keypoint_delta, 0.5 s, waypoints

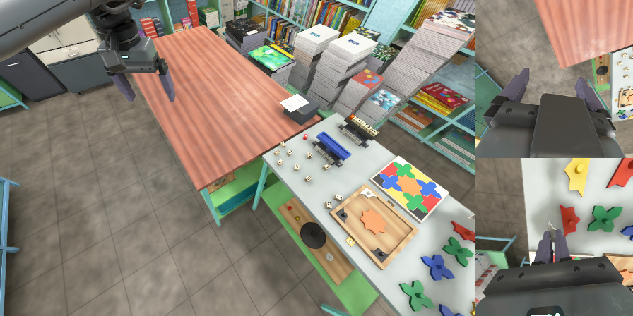R 769 553 126, 1 100 0, -65 0 -76, 10. L -221 289 372, 0 100 0, 100 0 2, 94. Base. Camera 1418, 0 85 53, 100 0 0

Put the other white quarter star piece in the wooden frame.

R403500492498500485499499519 L500500500 B500500500
